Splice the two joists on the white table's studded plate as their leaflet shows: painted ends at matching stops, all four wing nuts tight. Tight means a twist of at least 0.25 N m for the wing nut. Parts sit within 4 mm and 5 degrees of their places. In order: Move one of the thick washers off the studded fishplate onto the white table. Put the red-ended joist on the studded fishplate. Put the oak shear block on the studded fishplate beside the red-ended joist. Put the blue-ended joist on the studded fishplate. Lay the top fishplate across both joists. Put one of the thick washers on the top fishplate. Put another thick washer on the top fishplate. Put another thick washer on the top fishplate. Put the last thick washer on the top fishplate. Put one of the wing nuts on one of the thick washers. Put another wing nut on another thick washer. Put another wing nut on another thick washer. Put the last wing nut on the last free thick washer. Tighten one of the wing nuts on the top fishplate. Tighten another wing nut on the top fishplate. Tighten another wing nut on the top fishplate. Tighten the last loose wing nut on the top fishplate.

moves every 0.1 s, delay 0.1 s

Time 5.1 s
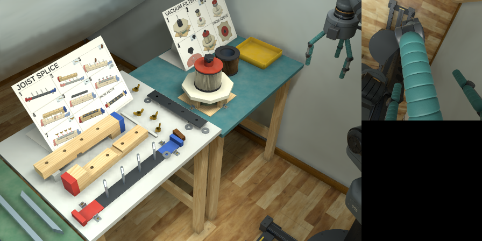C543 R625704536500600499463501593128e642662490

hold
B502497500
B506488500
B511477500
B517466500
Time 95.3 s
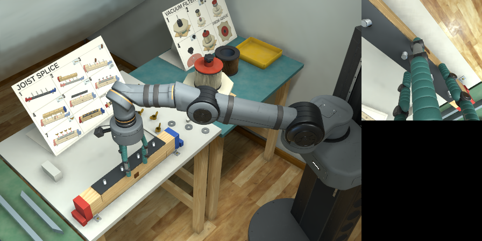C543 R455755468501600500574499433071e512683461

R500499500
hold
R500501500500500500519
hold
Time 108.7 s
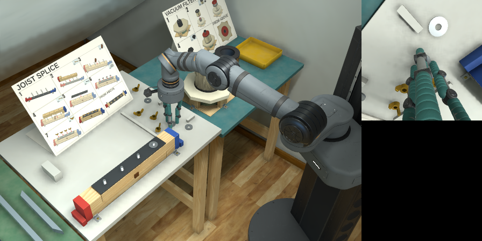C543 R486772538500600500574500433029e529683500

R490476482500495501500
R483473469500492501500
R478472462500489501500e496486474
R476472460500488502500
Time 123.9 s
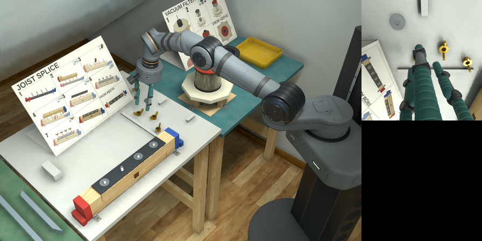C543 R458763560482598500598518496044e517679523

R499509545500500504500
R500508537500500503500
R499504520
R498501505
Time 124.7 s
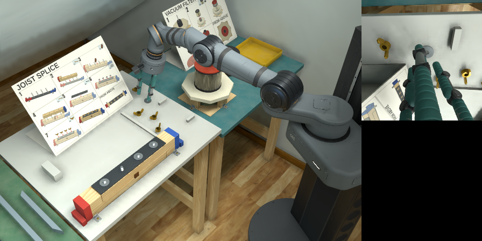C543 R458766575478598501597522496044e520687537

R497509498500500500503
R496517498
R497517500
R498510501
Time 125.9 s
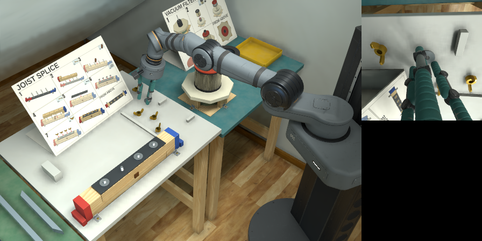C543 R457772575478597500597522496035e519692538

hold
hold
hold
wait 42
R500500499
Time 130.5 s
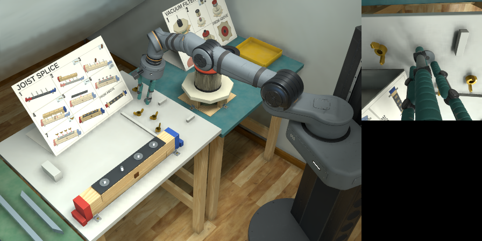C543 R457772575477597500597523496035e519692538

R500491494
R500482486e498485483
R498478472e496479472
R496481459
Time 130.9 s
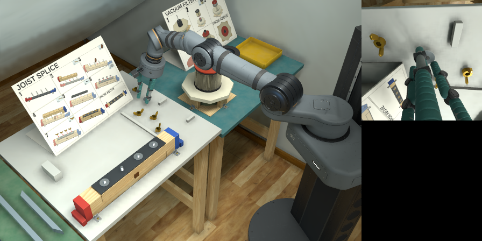C543 R456766568476597500597524496035e519686531

R494484452
R495487450
R495488449
R495488449
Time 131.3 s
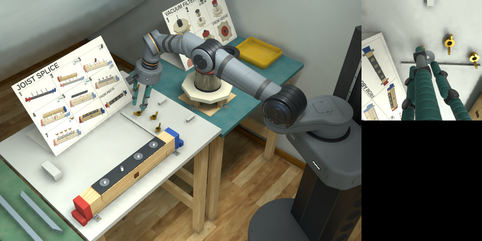C543 R454760547477597501597524496035e518676512

R494489448
R494489449
R494489449
R494489449e502490464
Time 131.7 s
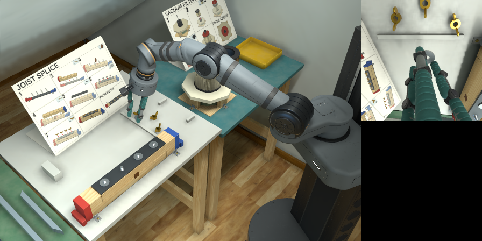C543 R452755524477597501597523496035e519669495

R494489448e502494464
R494488448e504492464
R494489449
R494489449
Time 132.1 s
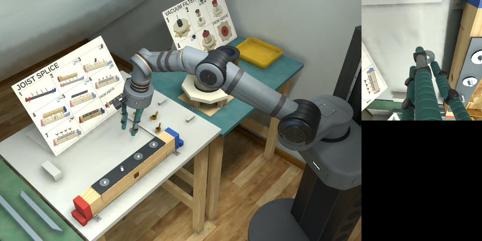C543 R449750502477597501597523496035e520666480

R494489449500500500500
R494489449
R494489449
R494489451
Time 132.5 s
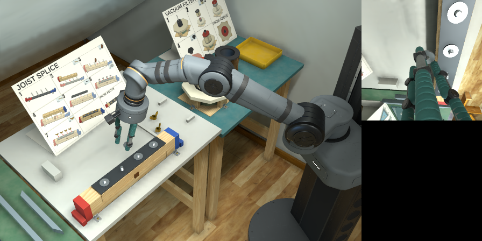C543 R447745479477597501597523496035e520663466

R495490457
R496492467
R498496481
hold
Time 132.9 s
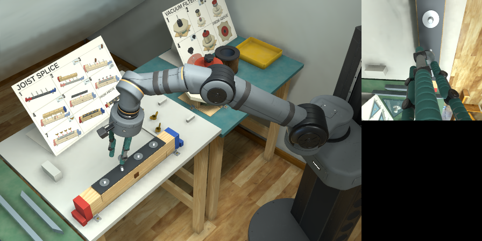C543 R445741465477597502597523496035e520662458

hold
hold
hold
hold
hold
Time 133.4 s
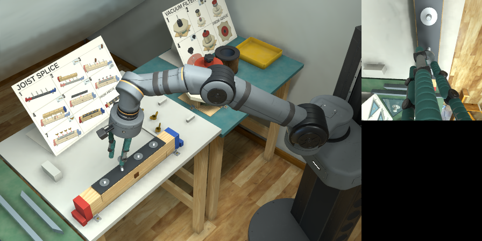C543 R445742465477597501597523496035e520662458

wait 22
R497508495
R495515491499500501500
R496516493
R499511498
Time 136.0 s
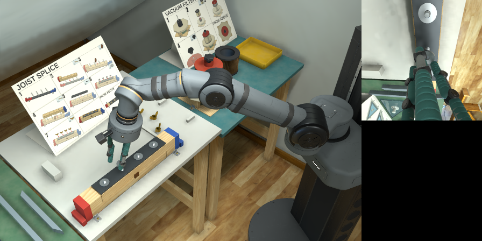C543 R444747462477597500597523496035e519665457

R500507501
R500506501
hold
hold
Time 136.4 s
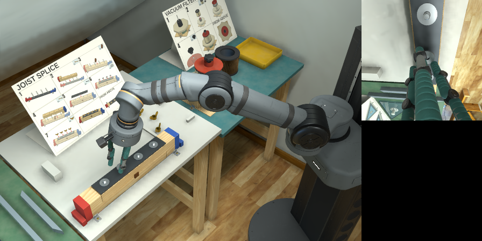C543 R444749463476597500597524496035e519666457

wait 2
R500500499
hold
R500499499
hold
R499500499
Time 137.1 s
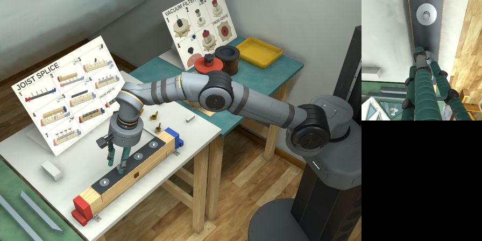C543 R444749462476597501597524496035e519666457

hold
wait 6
R499503499
R499506499
R499507499
